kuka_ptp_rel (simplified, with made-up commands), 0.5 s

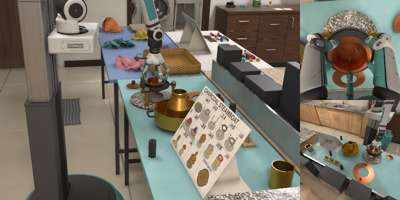R joints -27 47 115 1 18 -14, 462 205 134, 0 0 -100, 76 65 0, 104, tips 0 -58 147, 56 -19 146, 35 49 146, -37 51 147, -59 -19 147. Torso joints 860. Base. Camera 325 -1762 847, 5 92 -39, 100 -5 2

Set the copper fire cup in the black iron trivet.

PTP_REL {A1 0.00, A2 2.42, A3 -1.19, A4 0.05, A5 -1.23, A6 -0.04}
GRIP(89.7)
SET_thumb({thumb_x 0.0, thumb_y -1.0, thumb_z 0.4})
SET_middle({middle_x 1.0, middle_y 0.8, middle_z 0.1})
SET_little({little_x -0.9, little_y -0.2, little_z 0.0})
